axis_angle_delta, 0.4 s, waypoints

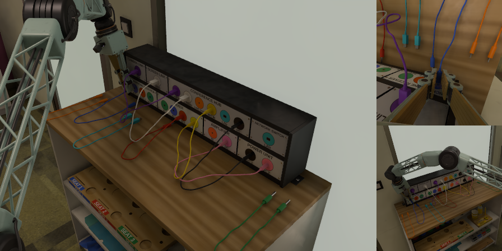R 665 -785 73, -27 -10 -96, 96 -2 -27, 13. Base. Camera -547 -4 817, 60 -57 -56, -69 -73 0

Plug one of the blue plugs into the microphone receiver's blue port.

position: 0.1 -0.9 0.0; rotation: -0.74 -0.46 0.49 1.8; gripper: 0.0
base: 0.0 -0.1 -0.2
